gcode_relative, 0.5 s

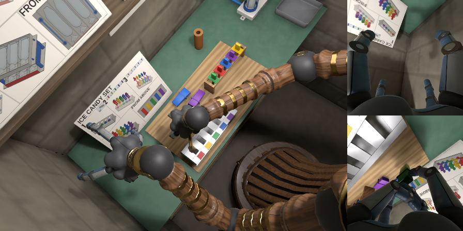R 569 309 153, 35 10 -93, 90 24 36, 0, tips 0 34 114, 30 0 180, 0 -7 140, -30 0 180. L 565 575 423, 59 40 -71, -80 12 -59, 195, tips 0 110 179, 110 0 179, 0 -110 179, -110 0 179. Base. Camera 271 431 1211, 31 -11 -94, -63 -77 -11

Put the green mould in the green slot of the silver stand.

T1 G91 G1 X-18.6 Y-24.2 Z31.6 A1.4 B-4.0 C20.3 S0.0
